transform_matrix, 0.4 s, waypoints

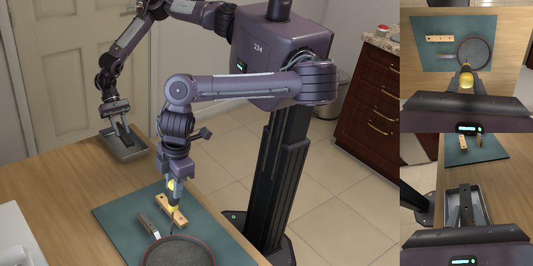R 466 -291 72, -1 73 -68, 100 1 0, 29. L 544 262 291, 0 0 -100, 0 100 0, 29. Base. Camera 925 927 1042, -45 -67 -60, -86 51 7
right matrix: -0.005 1.000 -0.006 0.466 0.683 0.007 0.730 -0.291 0.730 0.000 -0.683 0.072; gripper: 0.029
left matrix: -1.000 0.002 -0.001 0.544 0.002 1.000 0.000 0.262 0.001 0.000 -1.000 0.291; gripper: 0.029
base: 0.000 0.000 0.000

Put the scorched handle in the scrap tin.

right matrix: -0.005 1.000 -0.006 0.466 0.683 0.008 0.731 -0.288 0.731 0.000 -0.683 0.072; gripper: 0.000
left matrix: -1.000 0.002 0.001 0.543 0.002 1.000 0.000 0.262 -0.001 0.000 -1.000 0.291; gripper: 0.000
